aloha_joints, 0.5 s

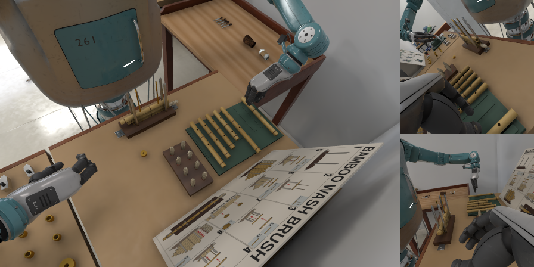R joints 97 59 -109 94 151 -71 -40, 375 -204 133, -71 27 -65, 35 94 0, 28, tips 15 26 124, 24 68 126, 6 68 125. L joints 66 68 -65 94 114 -76 -79, 436 318 68, -1 0 -100, 13 99 0, 6, tips 15 -32 125, 15 -62 126, 6 -44 75. Torso joints 262. Base. Camera 678 -138 586, -39 39 -84, 60 79 9
[1.160, 1.181, -1.142, 1.648, 1.991, -1.318, -1.378, 0.06, 0.015, -0.032, 0.125, 0.015, -0.062, 0.126, 0.006, -0.044, 0.075, 1.700, 1.029, -1.897, 1.634, 2.630, -1.240, -0.698, 0.29, 0.015, 0.026, 0.124, 0.024, 0.068, 0.126, 0.006, 0.068, 0.125, 0.262, 0.000, 0.000, 0.000]

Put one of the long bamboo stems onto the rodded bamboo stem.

[1.141, 1.184, -1.137, 1.588, 1.998, -1.295, -1.397, 0.06, 0.015, -0.032, 0.124, 0.015, -0.062, 0.126, 0.006, -0.043, 0.074, 1.700, 1.028, -1.897, 1.633, 2.630, -1.241, -0.698, 0.29, 0.015, 0.026, 0.124, 0.024, 0.068, 0.125, 0.006, 0.068, 0.125, 0.262, 0.000, 0.000, 0.000]
